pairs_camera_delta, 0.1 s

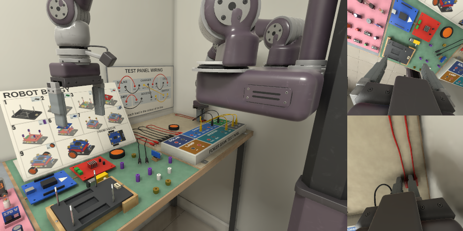R 167 23 1175, 0 96 27, 73 -18 66, 19. L -222 -1 455, -1 96 27, 47 -24 85, 94. Base. Camera 358, 1 -96 -27

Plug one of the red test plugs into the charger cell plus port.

R: position x=+0 y=+1 z=+0 rotation rx=+0.1 ry=+0.0 rz=+0.0 | L: position x=+0 y=+0 z=+0 | base forward=+0 left=+0 turn_left=+0.0
